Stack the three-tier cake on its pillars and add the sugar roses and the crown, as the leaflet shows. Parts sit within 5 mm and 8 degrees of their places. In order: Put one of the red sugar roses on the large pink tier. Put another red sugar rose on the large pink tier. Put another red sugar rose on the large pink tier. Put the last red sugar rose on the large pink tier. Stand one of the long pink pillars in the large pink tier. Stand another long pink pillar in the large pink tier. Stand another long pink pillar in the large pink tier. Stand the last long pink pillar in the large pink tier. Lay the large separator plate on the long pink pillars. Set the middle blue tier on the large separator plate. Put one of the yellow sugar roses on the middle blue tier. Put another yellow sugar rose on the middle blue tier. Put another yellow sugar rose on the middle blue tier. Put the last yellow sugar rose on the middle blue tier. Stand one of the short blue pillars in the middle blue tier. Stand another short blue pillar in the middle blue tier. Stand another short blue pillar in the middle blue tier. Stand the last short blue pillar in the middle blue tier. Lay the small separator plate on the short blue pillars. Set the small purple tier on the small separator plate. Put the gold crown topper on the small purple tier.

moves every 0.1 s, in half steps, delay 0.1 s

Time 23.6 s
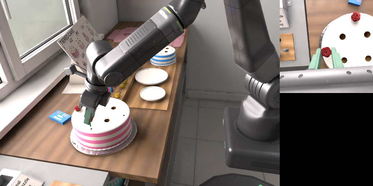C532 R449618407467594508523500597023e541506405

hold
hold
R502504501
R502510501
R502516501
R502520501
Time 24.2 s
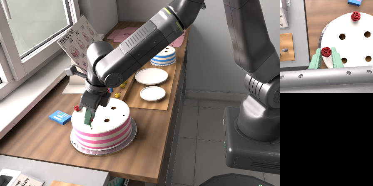C532 R449619407467594508523500597023e540506405

R502526501
R502530501
R502520499
R502506499501500502500
hold
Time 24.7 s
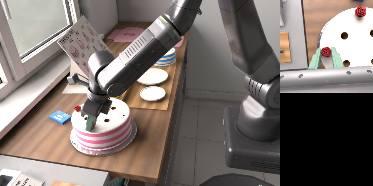C532 R449625407467594508523500597023e537508404

hold
R502498501
R502498501500500500507
hold
hold
hold
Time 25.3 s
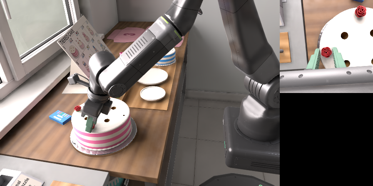C532 R449625408466594508523500597030e537508404

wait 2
R502478501
R503456503
R507442519
R509444539
R516460570
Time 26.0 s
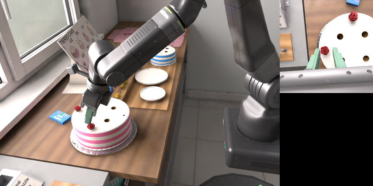C532 R450615411466594508523500597030e543504407

R523478595
R526492607
R526498607
R526502607
R526502607
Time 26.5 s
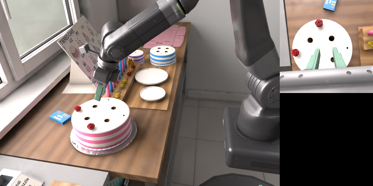C532 R455613436466594508523500597030e547502416

R526504605
R526506605
R526508605
R526508607
R526508607
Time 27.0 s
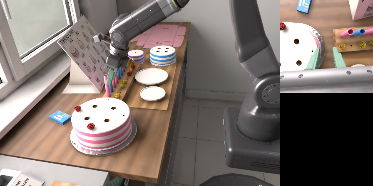C532 R462614465466594508523500597030e547502427

R526510605
R525510603
R526510605
R526514605
R528514604
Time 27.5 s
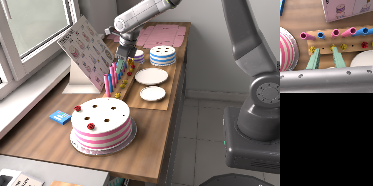C532 R468618494466594508523500597030e545505441

R525516603
R525520601
R522530593
R521538581
R515544552
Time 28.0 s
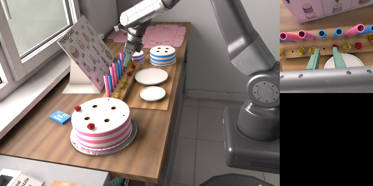C532 R474624521466594507523500597030e542513457

R506544521
R501526504
R502506499
hold
hold
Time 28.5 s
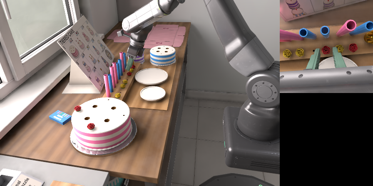C532 R476632526466594508523500597030e539518464

hold
hold
R501498496
R500498494
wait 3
R499512498
